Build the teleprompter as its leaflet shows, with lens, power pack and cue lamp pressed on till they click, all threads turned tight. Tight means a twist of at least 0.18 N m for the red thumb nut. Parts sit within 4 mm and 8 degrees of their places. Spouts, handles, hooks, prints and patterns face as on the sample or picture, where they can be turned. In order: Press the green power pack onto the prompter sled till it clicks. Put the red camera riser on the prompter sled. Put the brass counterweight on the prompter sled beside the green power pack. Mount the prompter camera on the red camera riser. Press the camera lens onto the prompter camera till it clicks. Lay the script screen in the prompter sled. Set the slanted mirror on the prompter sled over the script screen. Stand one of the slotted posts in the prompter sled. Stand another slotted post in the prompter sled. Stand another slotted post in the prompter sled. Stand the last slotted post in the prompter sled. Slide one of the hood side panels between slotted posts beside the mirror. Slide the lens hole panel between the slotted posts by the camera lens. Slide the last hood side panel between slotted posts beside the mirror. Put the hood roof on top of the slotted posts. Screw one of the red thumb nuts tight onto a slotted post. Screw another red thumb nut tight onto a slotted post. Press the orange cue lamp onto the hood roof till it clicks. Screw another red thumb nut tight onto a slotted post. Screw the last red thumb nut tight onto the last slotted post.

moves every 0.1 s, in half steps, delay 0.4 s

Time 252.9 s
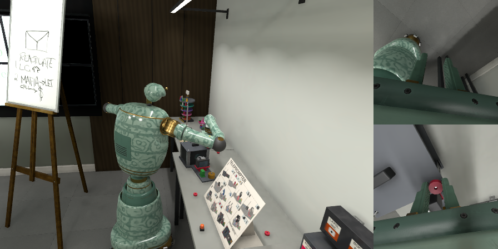C521 R549702656500600499600500499024e557661586 L407726749499600500577501564032e338656741

R496498499500606500500
R496498499500606500500
R496498499500606500500
R496498499500608500500
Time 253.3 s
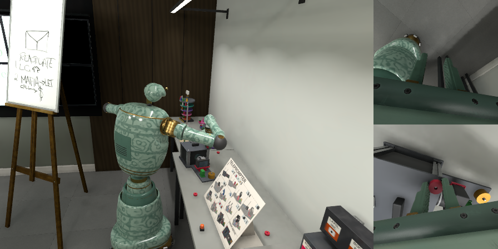C521 R549702655500600499564499423024e558657585 L408726749499600500577501564032e338656741

R496498501500606500500
R496498501500606500500
R496498501500606500500
R496498501500608500500
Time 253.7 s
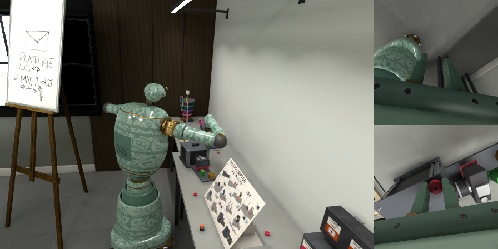C521 R549702655500600499502499400024e558655585 L408726749499600500577501564032e338656741

R496498501500608500500
R496498501500606500500
R495498503500606500500
R497498503500608500500
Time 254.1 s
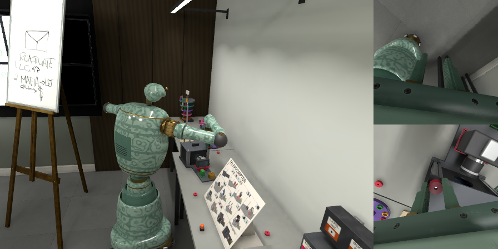C521 R549702655500600499433499426024e558653584 L408726749499600500577501564032e338656741

R497498503500608500500
R498498502500606500500
R498498502500604500500
R498498502500588500500
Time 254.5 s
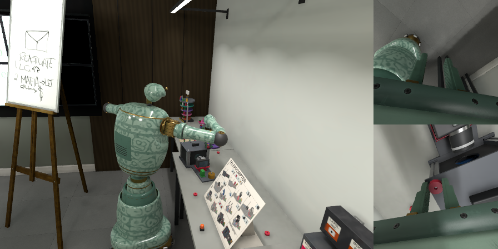C521 R549702655500600499400500493024e558651584 L408726749499600500577501564032e338656741

R500498502500570500500
R500498502500562500500
R500498502500562500500
R500498502500562500500
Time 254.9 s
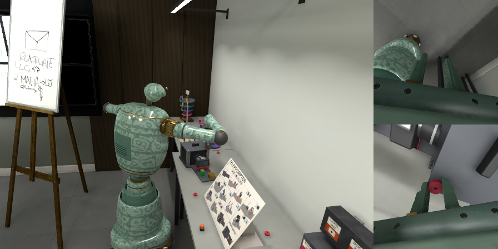C521 R549702655500600499428500570024e558649584 L407726749499600500577501564032e338656741

R500498502500560500500
R500498502500562500500
R500498502500558500500
R500498502500546500500
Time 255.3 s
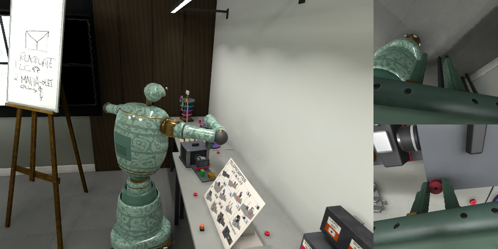C521 R549702655499600499466501594024e558648584 L407726749499600500577501564032e338656741

R500498500500532500500
R500500500500498500500
hold
hold
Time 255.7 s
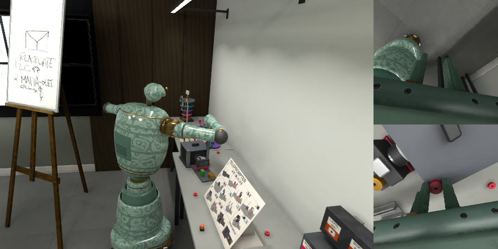C521 R549702655500600499505501600024e558647584 L407726749499600500577501564032e338656741

hold
hold
R500500500500498500511
hold
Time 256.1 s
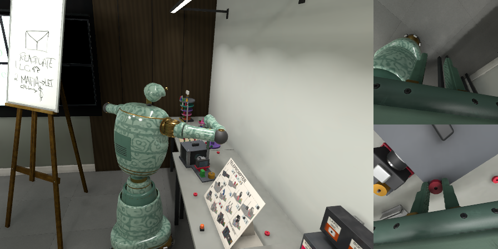C521 R549702655500600499508501600024e558647584 L407726749499600500577501564032e338656741

hold
hold
R498496500
R498482500
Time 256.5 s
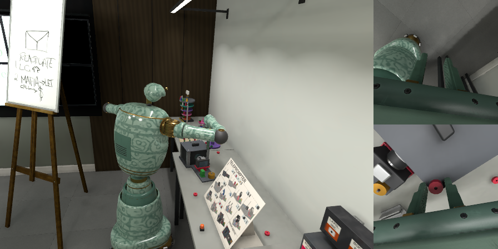C521 R549702655499600499507501600035e558647584 L407726749499600500577501564032e338656741

R500462502
R512454519500492500500
R525460542500482500513
R539490566500474500500
R548526580500470500500
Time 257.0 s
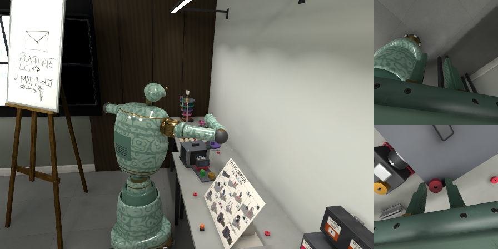C521 R549698656500600499507501600035e558646585 L407726749499600500577501564032e338656741

R550552581500468500500
R546564578500468498500
R545568575502470498500
R545570575502470498500
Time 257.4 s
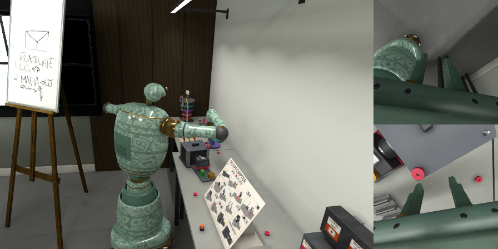C521 R555695666499600499493501600048e560645592 L407726749499600500577501564032e338656741

R545570575500470498500
R545570575500470498500
R540568568503472497500
R536566559503476497500
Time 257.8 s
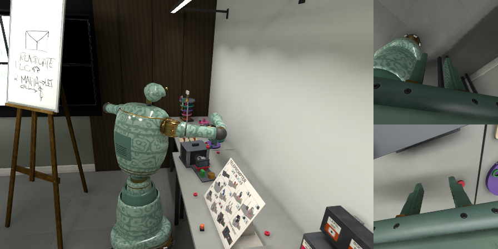C521 R565708682499600499471501596048e561652609 L407726749499600500577501564032e338656741

R527556543502482498500
R518546529502488498500
R509528514
hold
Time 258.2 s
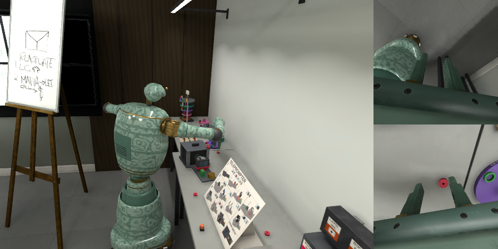C521 R575724699499600498450501587048e556663630 L407726749499600500577501564032e338656741

R500502498500500498500
R500500498
hold
hold
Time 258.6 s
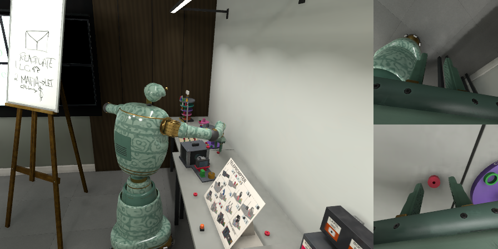C521 R577730703499600499445500584048e553666636 L407726749499600500577501564032e338656741

R502508498
R507516495500502500500
R507526497
R504528499
R500522500
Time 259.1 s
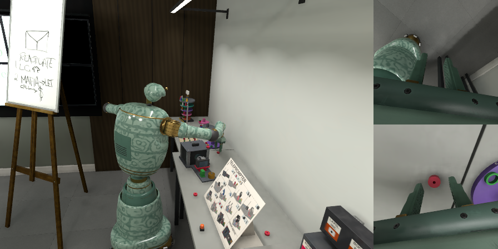C521 R577730702500600499445501584048e553667636 L407726749499600500577501564032e338656741

hold
hold
hold
R498498498500500498484
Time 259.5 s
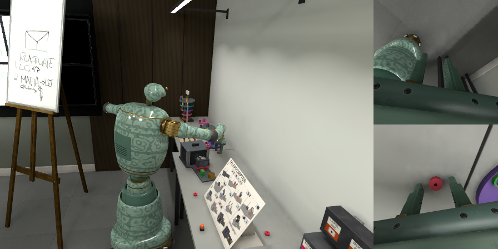C521 R578736702499600499446501584048e551669637 L407726749499600500577501564032e338656741

R498498498500500498460
R500498498500500500468
hold
hold
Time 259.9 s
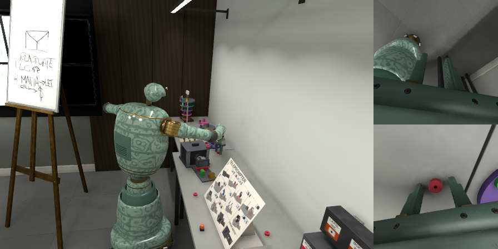C521 R578737702500600499446501584048e551669637 L407726749499600500577501564032e338656741

R498496500
R495480497
R489460495500496500500
R474440490500488500500
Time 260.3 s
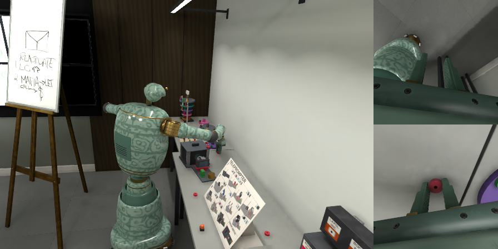C521 R578736702500600499446501584024e552669636 L407726749499600500577501564032e338656741

R456428484500482500500
R441422479500478500500
R432422475500474502500
R426422471498472502500
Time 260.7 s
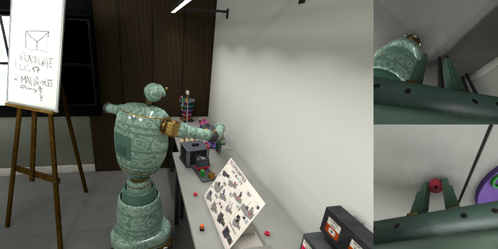C521 R577732702500600499445501584024e553668635 L407726749499600500577501564032e338656741

R426420473498470502500
R426422473498470502500
R424426473500470502500
R426436473500472502500
